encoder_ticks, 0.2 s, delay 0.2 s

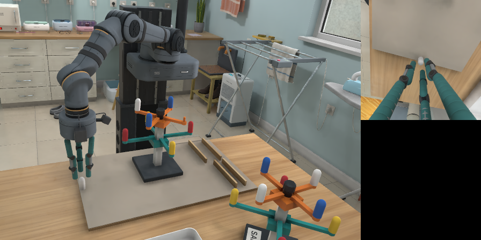R joints 4 49 67 63 -15 58 -37, 506 -390 897, 0 0 -100, 52 86 0, 29. Torso joints 859. Base. Camera 1320 -473 1467, -81 40 -43, 41 91 9
2090,2608,2811,2769,1875,2708,1623,29,859,0,0,2048

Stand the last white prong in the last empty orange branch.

2085,2612,2857,2760,1889,2657,1640,29,859,0,0,2048
